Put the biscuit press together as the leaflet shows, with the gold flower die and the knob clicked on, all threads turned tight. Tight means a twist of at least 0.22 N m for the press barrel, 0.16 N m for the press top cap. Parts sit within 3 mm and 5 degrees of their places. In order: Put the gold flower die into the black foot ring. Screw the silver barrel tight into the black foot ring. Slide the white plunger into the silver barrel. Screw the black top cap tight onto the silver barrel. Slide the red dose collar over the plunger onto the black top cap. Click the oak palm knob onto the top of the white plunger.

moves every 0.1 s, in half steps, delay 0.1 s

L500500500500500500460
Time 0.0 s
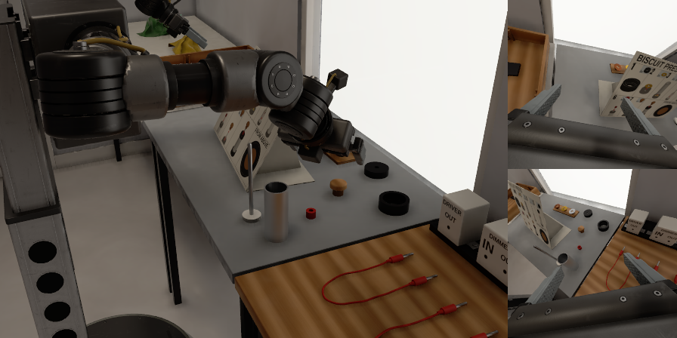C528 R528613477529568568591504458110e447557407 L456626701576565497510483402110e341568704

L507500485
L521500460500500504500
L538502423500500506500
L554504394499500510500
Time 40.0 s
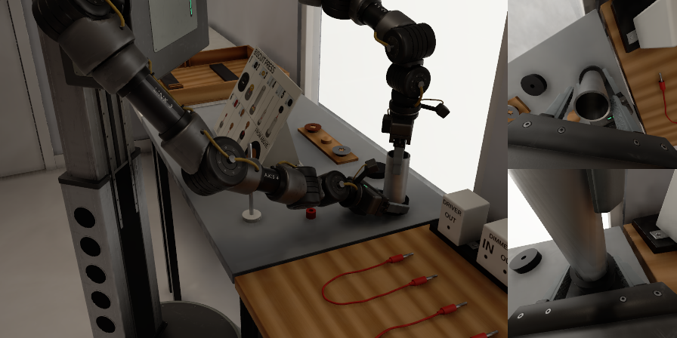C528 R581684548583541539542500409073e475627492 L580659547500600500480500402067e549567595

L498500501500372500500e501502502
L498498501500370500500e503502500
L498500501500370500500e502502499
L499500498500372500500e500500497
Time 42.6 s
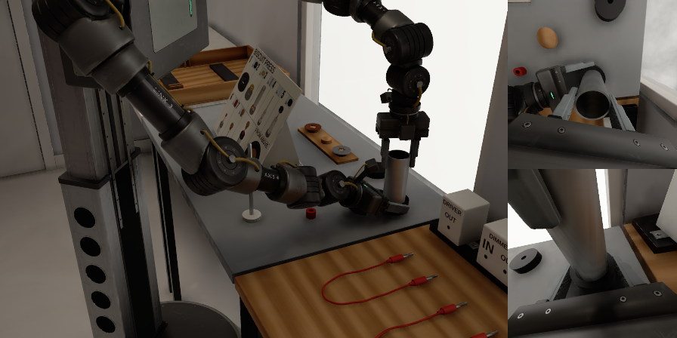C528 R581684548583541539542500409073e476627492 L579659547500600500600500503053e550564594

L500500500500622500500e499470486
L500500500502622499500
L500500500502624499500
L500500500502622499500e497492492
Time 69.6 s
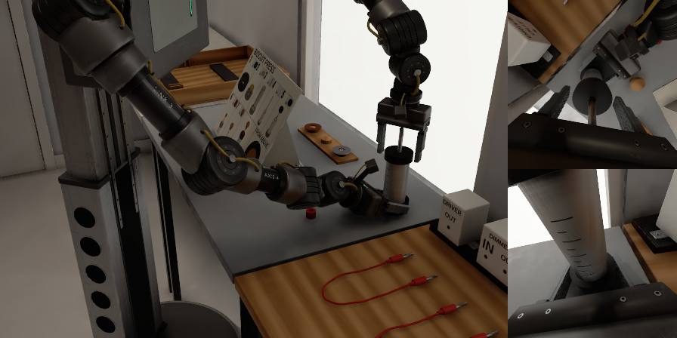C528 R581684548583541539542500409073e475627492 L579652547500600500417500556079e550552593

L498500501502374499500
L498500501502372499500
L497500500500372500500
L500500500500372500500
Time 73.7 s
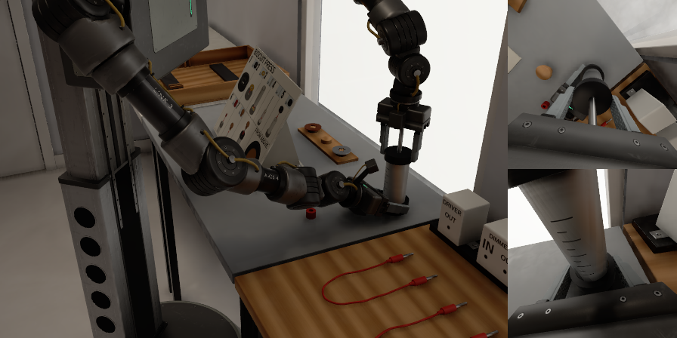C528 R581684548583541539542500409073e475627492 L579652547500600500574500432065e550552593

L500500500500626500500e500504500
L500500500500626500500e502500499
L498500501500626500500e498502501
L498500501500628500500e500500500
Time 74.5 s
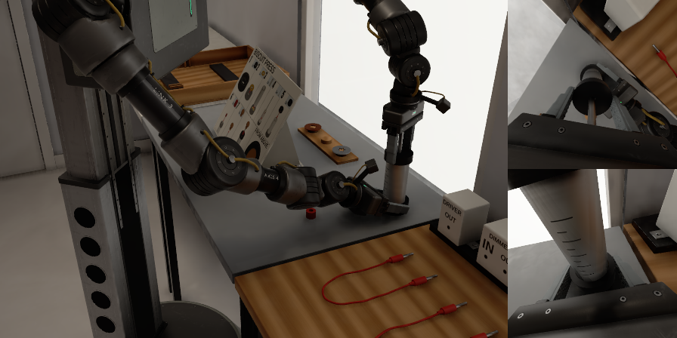C528 R581684548583540539542500409073e475627492 L579653547500600500427500431065e550552593

L498500501500628500500e502498499
L498500501500628500500e500508503
L500500500500628500500e502506499
L501500502500620500500
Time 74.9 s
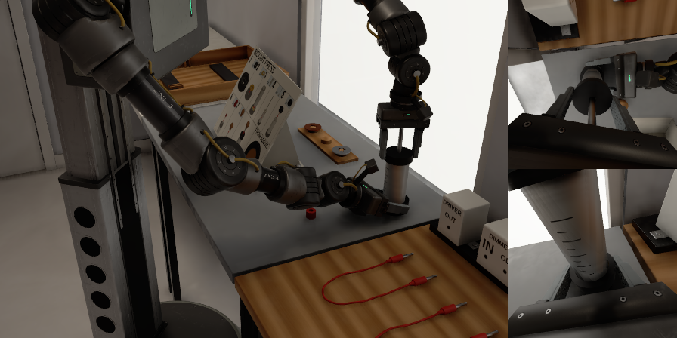C528 R581684548583541539542500409073e475627492 L579653547500600500400500506065e550552593

L500500500499580498500
L500500500500538497500
hold
hold
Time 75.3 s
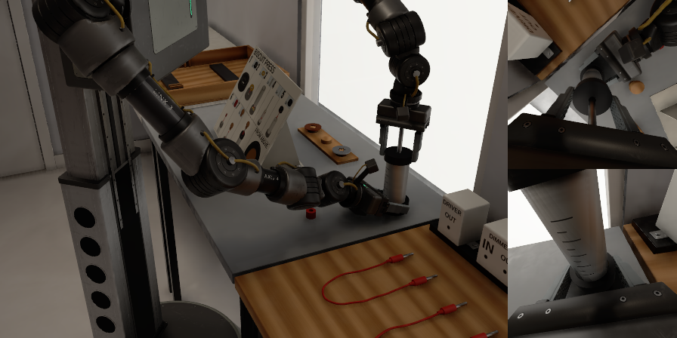C528 R581684548583541539542500409073e475628491 L579653547500600500414500550065e550551592

L500500500500500500500
hold
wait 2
L498500501500500500515
hold
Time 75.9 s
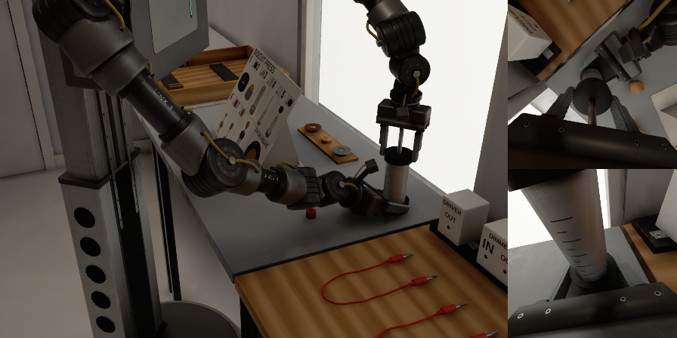C528 R581684548583541539542500409073e475628491 L579653547500600500414500551065e550551592

hold
hold
hold
hold
L500498500500474500500
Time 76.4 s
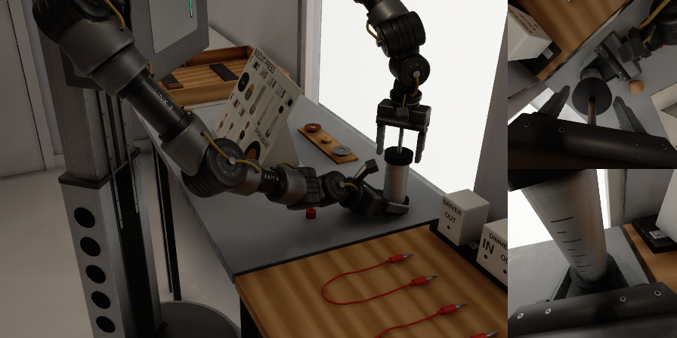C528 R581684548583541539542500409073e475628491 L579653547500600500414500551080e550551592

L500498500500430500500
L500500500500392500500
L500500500500376500500
L500500500502372499500
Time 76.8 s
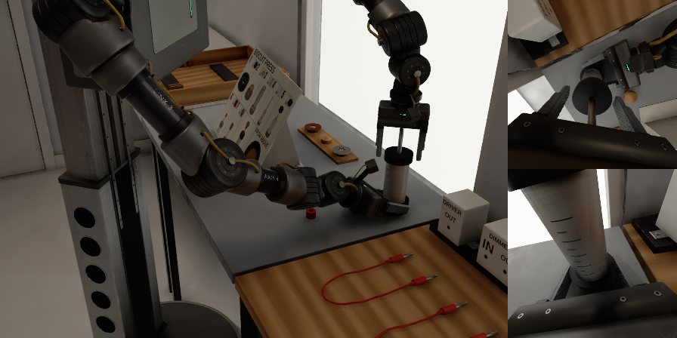C528 R581684548583541539542500409073e475628491 L579653547500600500401500516080e550553593

L500500500502370499500
L497500500500370500500
L498498501500370500500
L498500501500372500500e500512503
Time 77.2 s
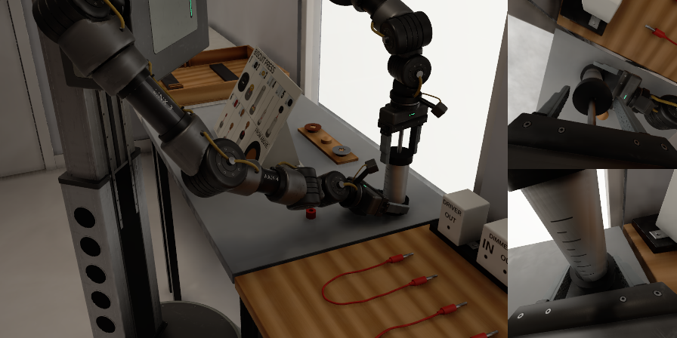C528 R581684548583541539542500409073e475628491 L579653547500600500416500446080e551559595

L500500500500372500500
L499500498500372500500e499498498
L498500501500372500500e502498499
L500498500502372499500e499494496
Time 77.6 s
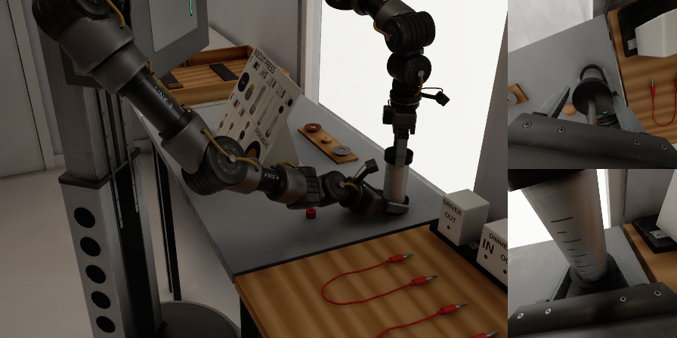C528 R581684548583541539542500409073e475627492 L579653547500600500483500401080e551562596

L498498501500370500500e503498498
L499500498500370500500e499498498
L500498500500372500500e500496497
L500498500500372500500e500500497
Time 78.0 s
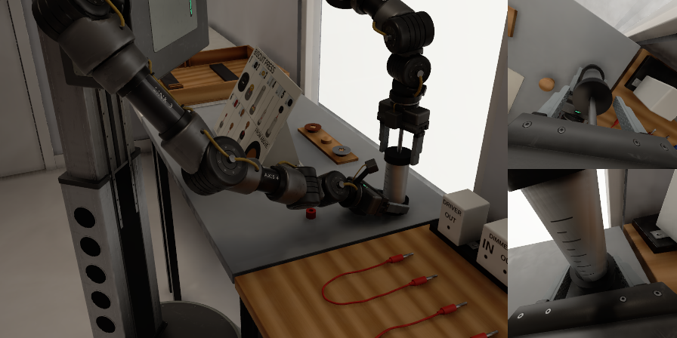C528 R581684548583541539542500409073e475627492 L579653547500600500570500428080e551561596

L498498501500370500500e501504502
L498500501500394500500
L498500501500440500500e502502499
hold
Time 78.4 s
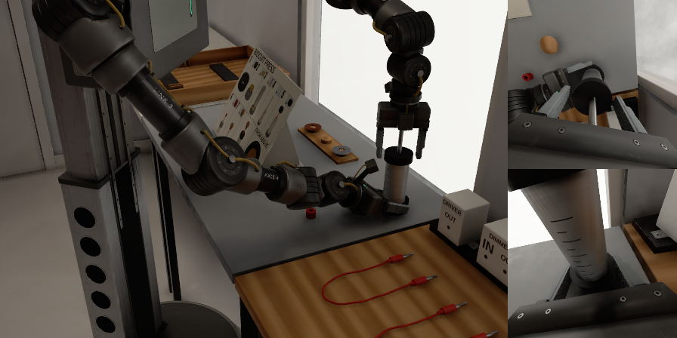C528 R581684548583541539542500409073e475627492 L579653547500600500600500499080e551561596

L499500498500498500500
L499500498
L500500500500500500460
L500498500500500500460
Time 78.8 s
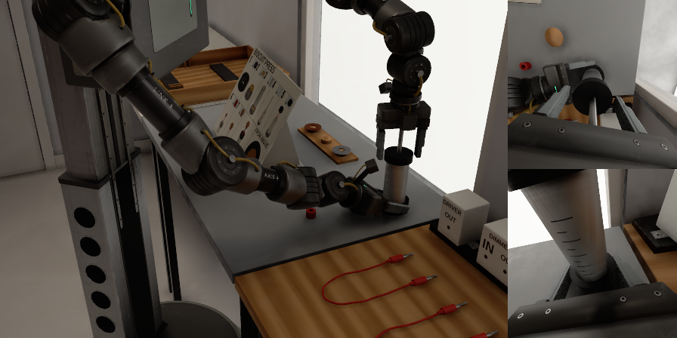C528 R581684548583541539542500409073e475627492 L579653547500600500600500509080e550561596

L498498501500500500460
L497498500500500500460
L500500500500508500490
L500500500500546500490
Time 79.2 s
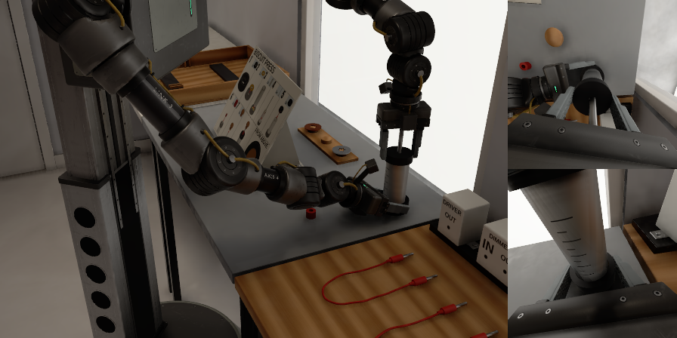C528 R581684548583541539542500409073e475627492 L579653547500600500600500509064e551561596

L500500500500588500490
L500500500500618500500
L499500498500626500500
L498500501500626500500e498466491
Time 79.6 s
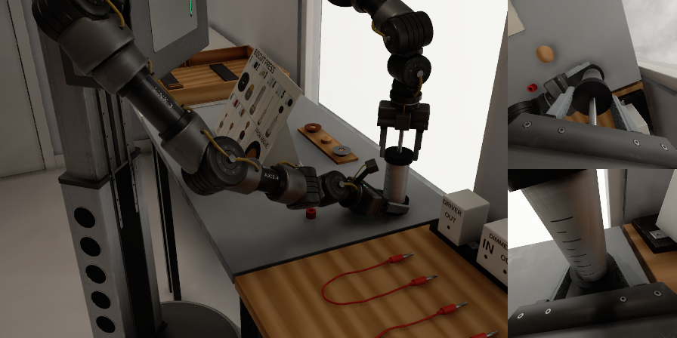C528 R581684548583541539542500409073e475627492 L579653547500600500593500464064e551559595

L498500501500626500500
L498500501500624500500
L500500500500626500500e498484491
L500500500502626499500e496496495
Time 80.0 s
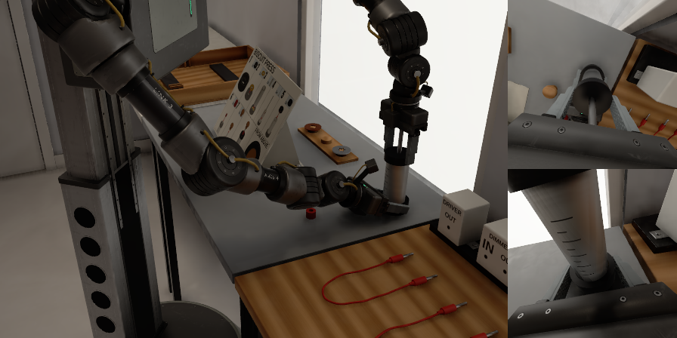C528 R581684548583541539542500409073e475627492 L579653547500600500547500411064e550553593

L500500500502626499500e499504498
L498500501500626500500e503502500
L498500501500626500500e503502500
L498500501500626500500e502500499
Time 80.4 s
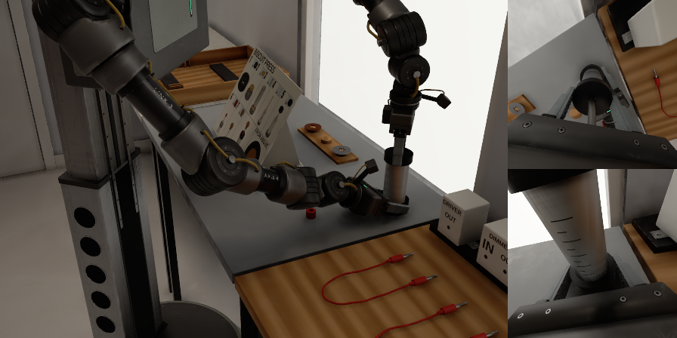C528 R581684548583540539542500409073e475627492 L579653547500600500458500409064e550552593

L500500500502626499500e498502497
Re500500497 L500500500502626499500e499500498
L500500500500624500500e500502497
L500500500500610500500
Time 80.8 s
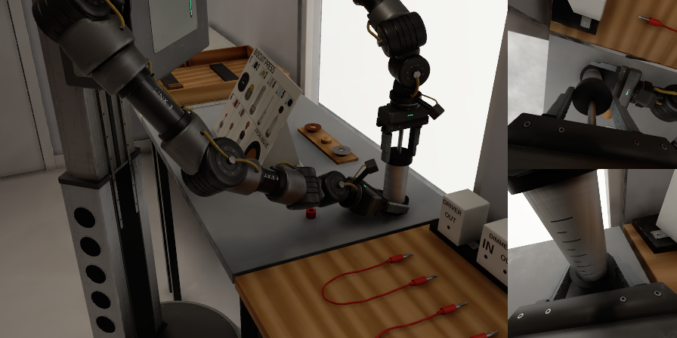C528 R581684548583540539542500409073e475628492 L579653547500600500405500469064e550553593

L500500503500594500500e497498500
L498500501500570497500
L500500500500548500500e500504500
L500498500500526500500
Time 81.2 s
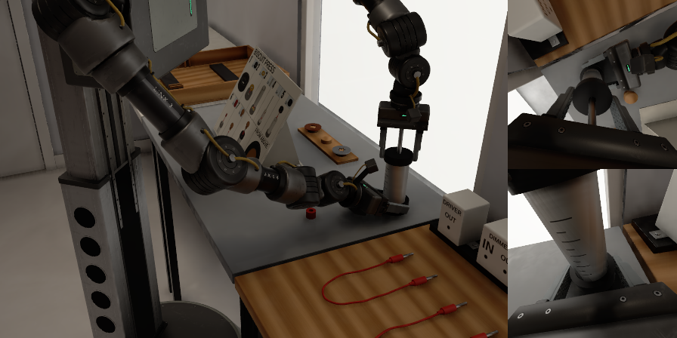C528 R581684548583541538542500409073e475627492 L579653547500600500403500525064e550552593

L500498500500512500500
hold
hold
hold
hold
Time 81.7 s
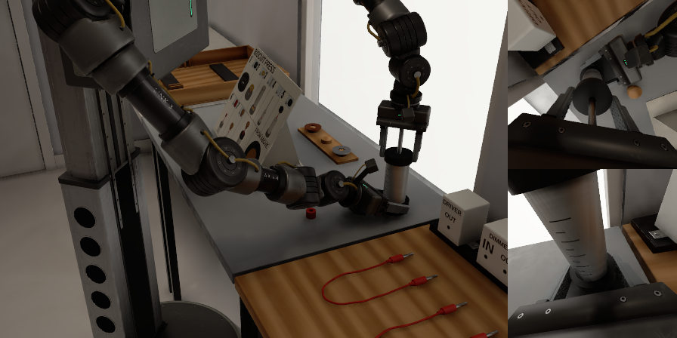C528 R581684548583541538541500409073e475628492 L579653547499600499408500540064e550552593

R498498501500498500523 L500498500502502499520
hold
hold
hold
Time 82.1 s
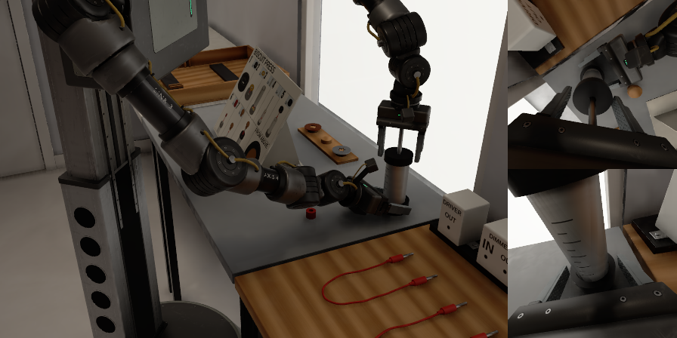C528 R581684548583541538542500409095e475627492 L579653547500600500408500540081e550552592

hold
hold
R499500498
L498498501
R488492494 L498486501
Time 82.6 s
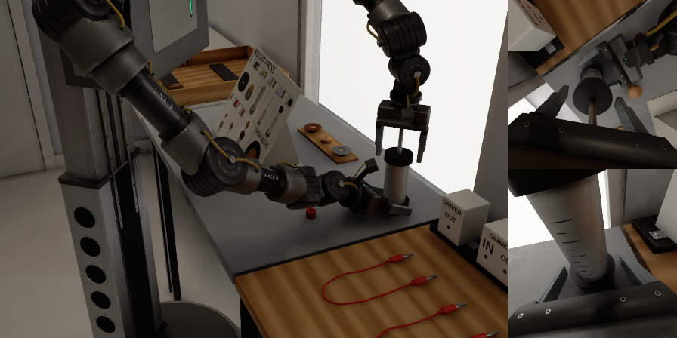C528 R581684548583541538542500409096e475627492 L579653547500600500409500541084e550552592

R472480489 L500466500
R447466477499498506500 L500450500497498500500
R423454465494496512500 L497448502496494498500
R404456463486492528500 L493452518492482493500
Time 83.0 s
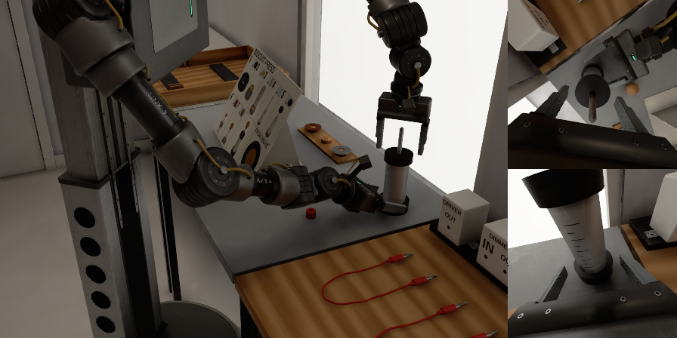C528 R575680545582543539543500410096e472629484 L579647547500600499408500540084e550548594

R388470472474486548500 L489452538485464484500
R380480478464482558500e526448425 L485448562476448475500
R373488481460478556500e538448451 L477446588472436473500
R365494482463474551500 L470448609475428477500
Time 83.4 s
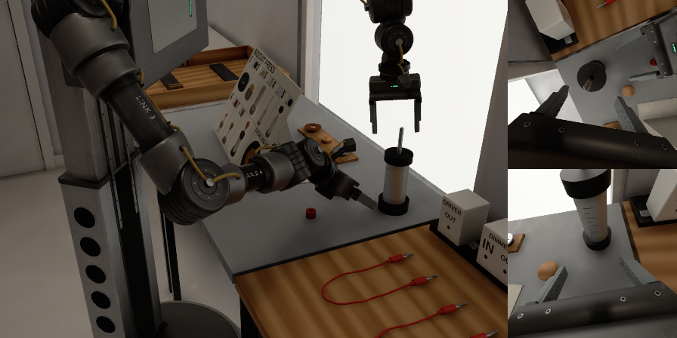C528 R554674540562570535551499414096e468625466 L577637555513599490402515516084e553541611

R368498482467472545500 L460456619477420487500
R383500481472472542500 L455464620480416497500
R411504485475474537500e561458524 L454476621482412506500
R443508491479480531500e563454523 L455486625483410511500
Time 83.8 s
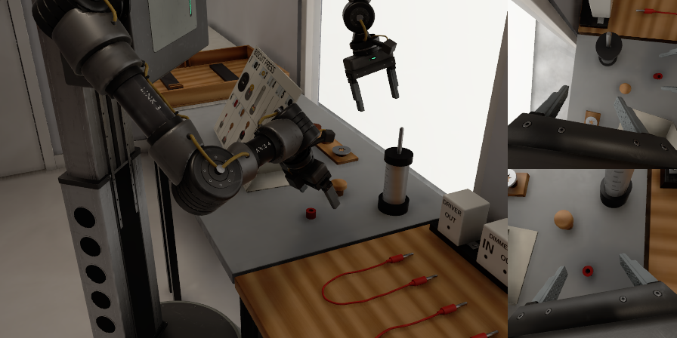C528 R530674537535589528565498424096e475619463 L570629577528595487410521463084e552538639

R474506495e545464516 L453492629480408513500
L453492626477408513500
R497500500 L453486616476414505500
L458482600480426500500e448498593
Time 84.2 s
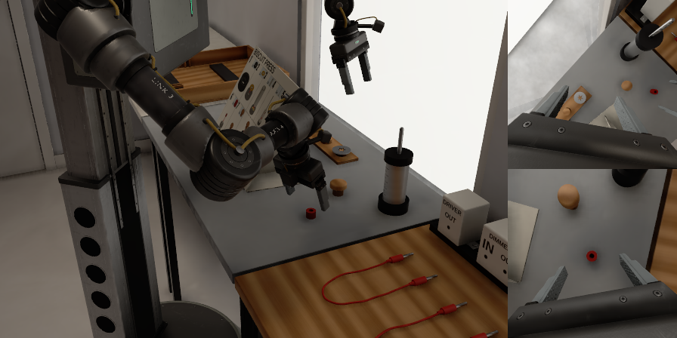C528 R526675536524594523570500429096e482613466 L562627601528595489445506416084e545537661

L469482574488448497500
L480484550493468498500
L491492524499484498500
hold
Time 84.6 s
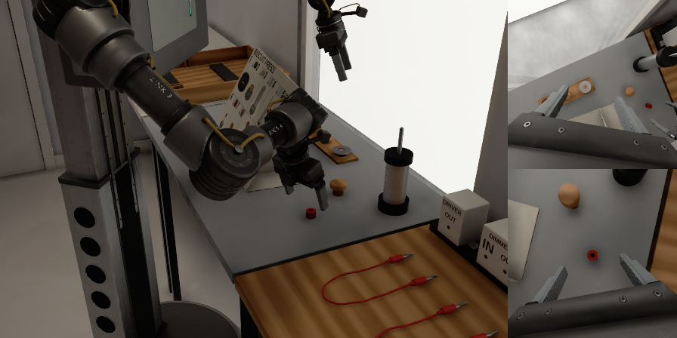C528 R525674536524595523570500429096e482613466 L556624613533594491473500404084e537537676

L500500500
R499500498
hold
hold
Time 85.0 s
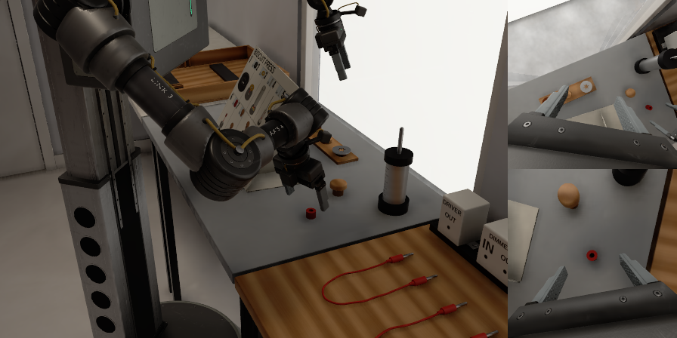C528 R525675536523595523570500429096e482613466 L556624614533594492476500403084e536537676

R504518505498500501460e505498504
R507538510498500501460e506498505
R511550514500500500460e503504510
R511548512500500500464e496510511
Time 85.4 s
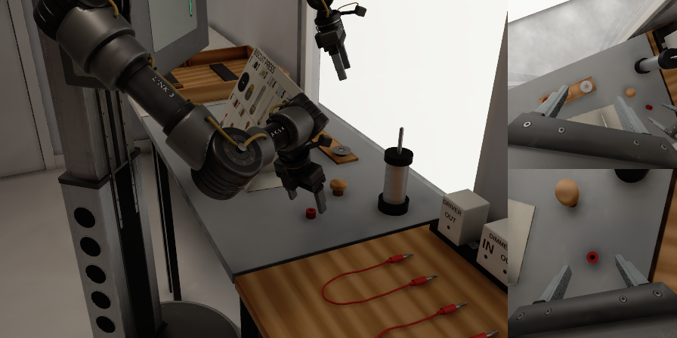C528 R526679537523595522570500429073e483613467 L556624614533594492476500403084e536537676

R509538508
R506530505
R504516505
hold
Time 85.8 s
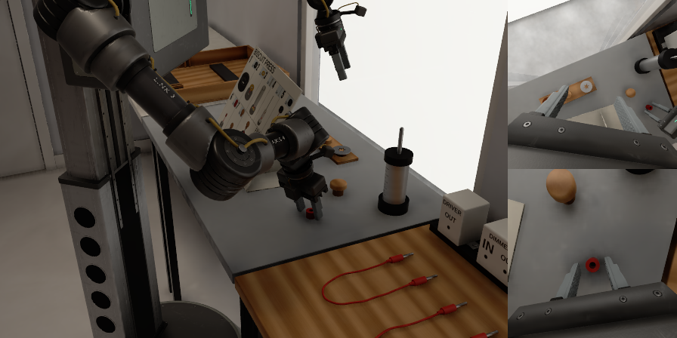C528 R528686539523595522570500429045e483614469 L556624614533594492476500403084e536537676

hold
R500500500
hold
R499500498500500500460
R500500500500500500460
R500500500500500500460
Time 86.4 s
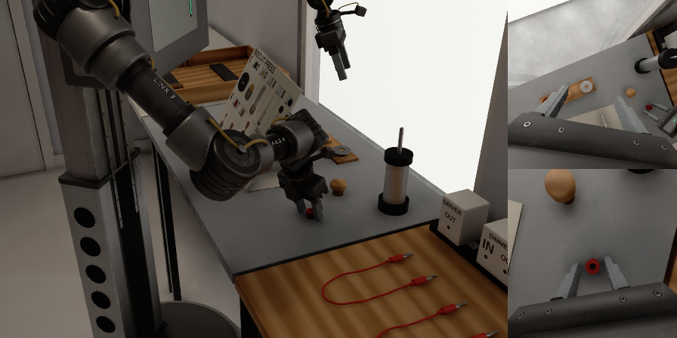C528 R528686539523595522570500429045e482615469 L556624614533594492476500403084e537537676

hold
R500498500500500500471
hold
R500488500
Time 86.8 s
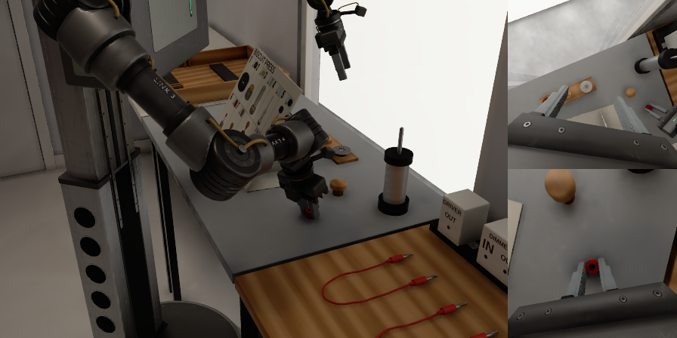C528 R528687539523595522570500429023e482615469 L556624614533594492476500403084e537537676

R500470500
R513446500499500498500
R534430499496502495500
R558418501495502494500e564426511
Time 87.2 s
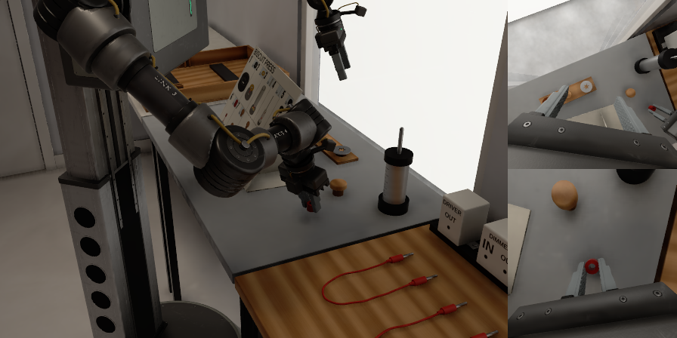C528 R529680539524595522570499429023e484613469 L556624614533594492476500403084e537537676

R577408499492504493500e581392514
R589400498492504493500e586370517
R593396500495504494500e576364520
R590394502498504494500e559380525
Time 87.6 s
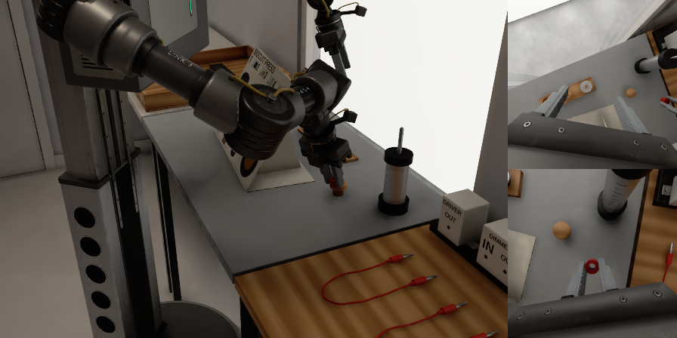C528 R544663539528594517568493427023e497595471 L556624614533594492476500403084e537537676

R589392505e549386531
R587396509e540394540
R593396512502502499500
R592406518503504500500
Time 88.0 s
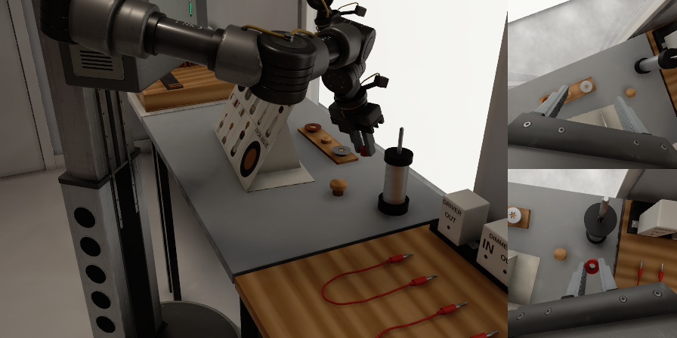C528 R560643540530594516567491426023e507573477 L556624614533594492476500403084e537537676

R588418526505504504500
R575442533506502508500
R558470534507500512500
R537494525506500511500
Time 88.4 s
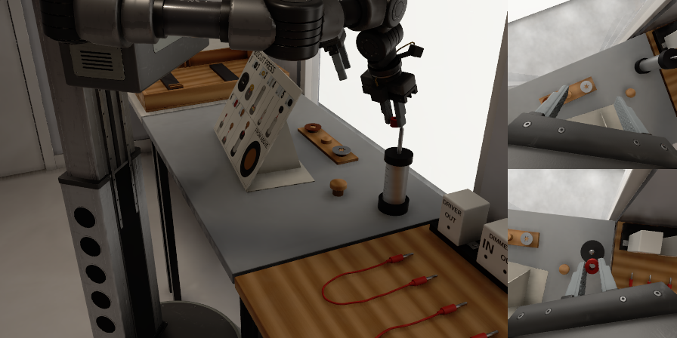C528 R576629545527594519566496425023e512559490 L556624614533594492476500403084e536537676

R518500511
hold
hold
hold
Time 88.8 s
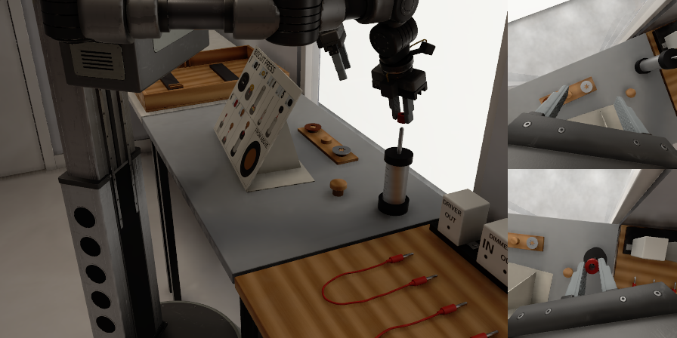C528 R580629548524595521566500425023e512557501 L556624615533594492476500403084e536537676

hold
hold
R501510502
R500520500
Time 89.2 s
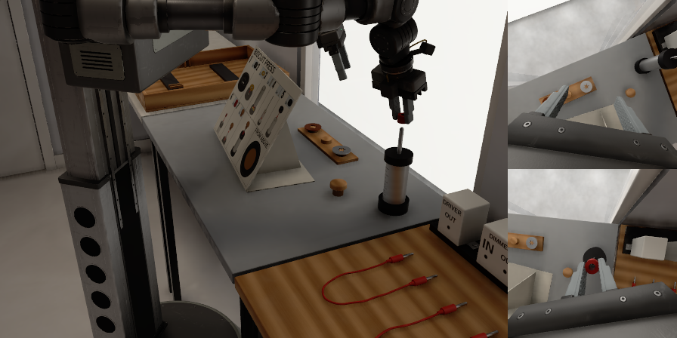C528 R579629547524595521566500425023e512557501 L556624614533594492476500403084e536537676

R499528498
R499526498
R500516497
hold
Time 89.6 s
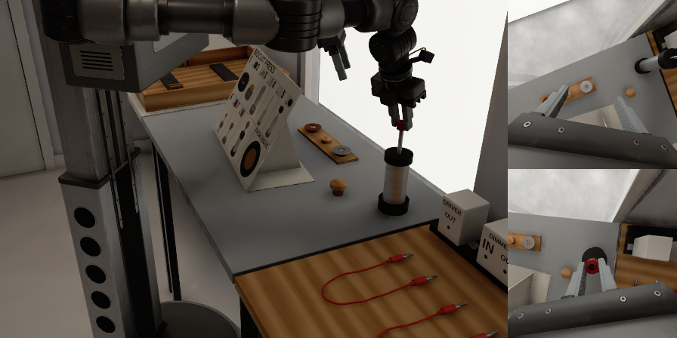C528 R579634547524595521566500425023e512560501 L556624614533594492476500403084e536537676

R500500500
hold
hold
R499522498
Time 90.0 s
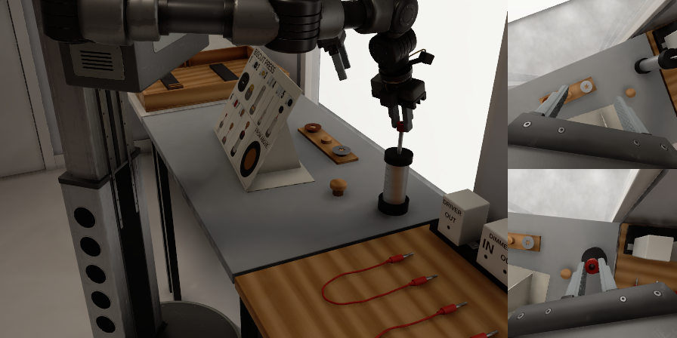C528 R580634547524595521566500425023e512560501 L556624614533594492476500403084e536537676

R500546500
R500566500
R500562500
R498550501
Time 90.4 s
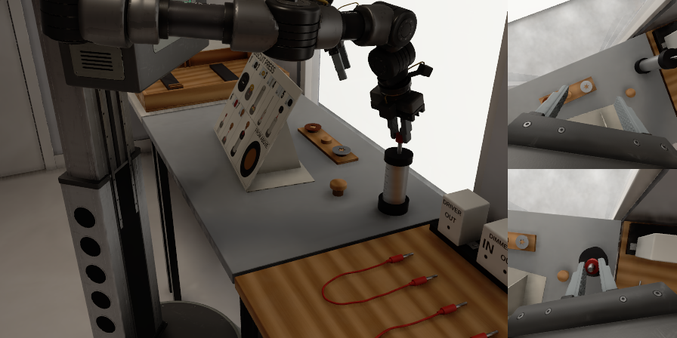C528 R580642547523595521566500425023e512564503 L556624614533594492476500403084e536537676

R500532500
R500516500
hold
hold
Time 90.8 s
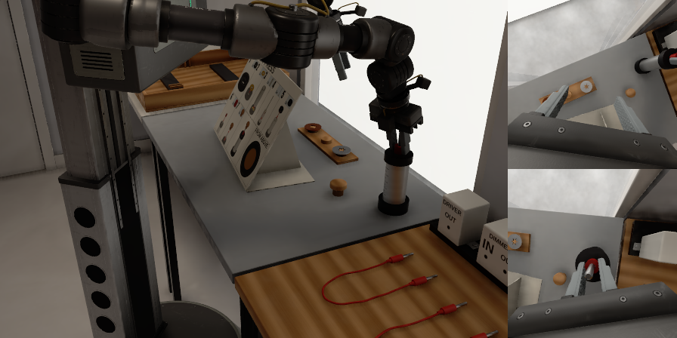C528 R580648547524595521566500425023e511568505 L556624614533594492476500403084e536537676

hold
hold
hold
R499498498
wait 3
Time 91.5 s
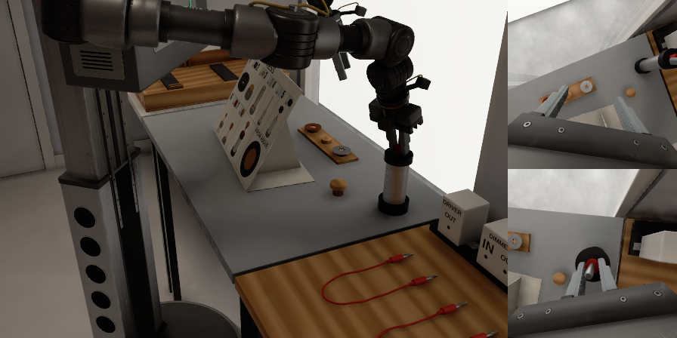C528 R579648547524595521566500425023e511568504 L556624614533594492476500403084e536537676

R502500499500500500539
hold
R500498500
hold
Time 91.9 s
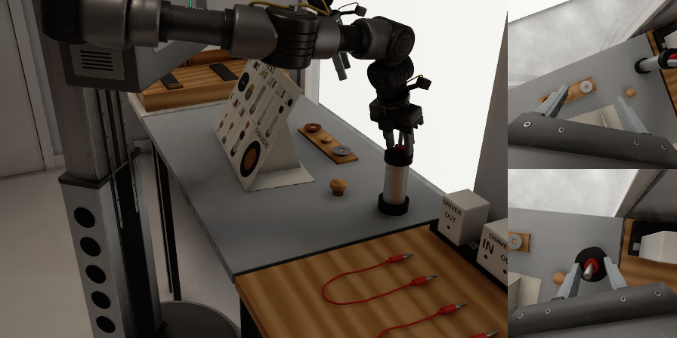C528 R580648547524595521566500425043e511568504 L556624614533594492476500403084e536537676

hold
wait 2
R499498498
R495486496
R491466492
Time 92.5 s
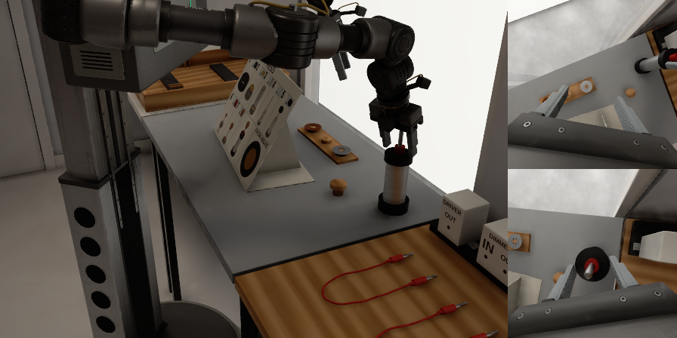C528 R579648547524595521566500425062e511568504 L556624614533594492476500403084e536537676

R487448487
R485440487
R477450490499498498500
R469470499500496497500
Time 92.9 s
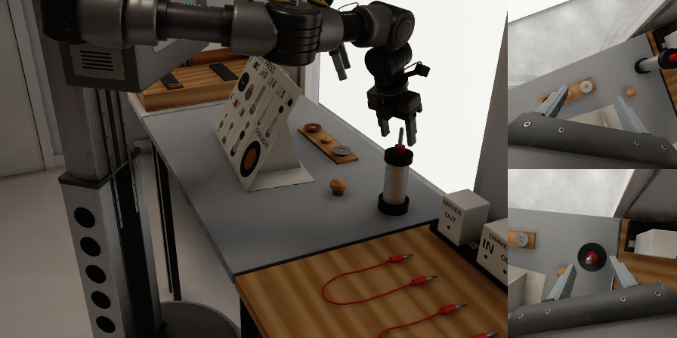C528 R577639545524595521566500425062e512564497 L556624614533594492476500403084e536537676

R450502510499492496500
R428528525499488496500
R412552537499484496500
R407566543500484497500
